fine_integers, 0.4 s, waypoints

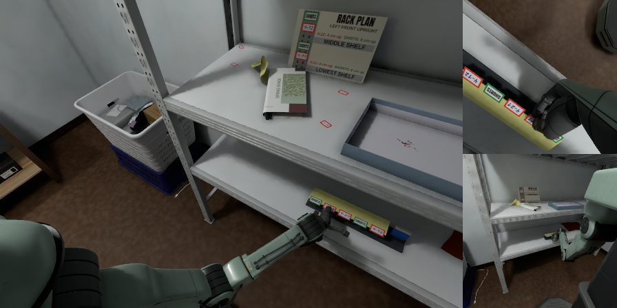R 795 -53 66, 92 29 -26, -25 -8 -97, 0, tips 20 47 148, 30 63 149, 8 63 149, -13 48 76. Camera 282 -243 962, 34 58 -74, 80 -60 -11
79451,-5348,6633,-15557,11400,-8755,0,1978,4687,14769,3012,6267,14930,817,6270,14939,-1339,4847,7563

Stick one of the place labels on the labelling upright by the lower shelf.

77358,-6020,7648,-15560,11408,-8746,0,2063,5253,14580,2951,6007,14829,791,6001,14814,-1338,4952,7065
